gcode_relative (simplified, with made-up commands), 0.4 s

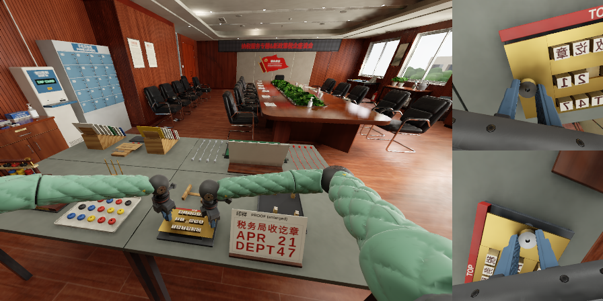R 647 -100 58, 0 0 -100, -99 -15 0, 25. L 740 105 59, 0 0 -100, -76 -64 0, 25. Camera 153 -26 730, 84 -25 -49, -28 -96 0

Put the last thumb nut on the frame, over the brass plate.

T1 G91 G1 X0.6 Y-0.3 Z-0.5 A0.0 B0.0 C-1.4 S0.4
T2 G91 G1 X-0.4 Y-0.2 Z0.0 A0.0 B0.0 C-1.7 S0.0
